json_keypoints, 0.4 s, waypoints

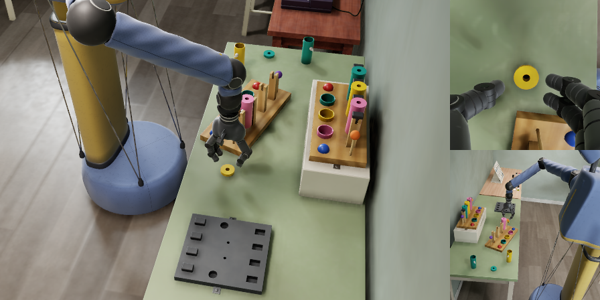R 660 -524 77, 0 1 -100, -99 16 1, 58, tips 0 -41 176, 15 39 178, -15 39 178. Base. Camera 998 -1731 1353, -20 68 -70, 96 28 1
{"arm": {"points": [660.7, -525.0, 196.8, 698.5, -530.4, 76.6, 621.7, -517.8, 77.0], "thumb": [0.0, -41.2, 176.4], "index": [15.2, 39.1, 178.3], "middle": [-15.2, 39.3, 178.2]}, "base": [0.0, 0.0, 0.000]}

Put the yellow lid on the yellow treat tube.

{"arm": {"points": [659.3, -522.8, 144.2, 698.3, -528.5, 24.2, 621.2, -515.8, 24.1], "thumb": [0.0, -40.6, 177.2], "index": [15.2, 39.3, 178.3], "middle": [-15.2, 39.6, 178.2]}, "base": [0.0, -0.1, 0.000]}
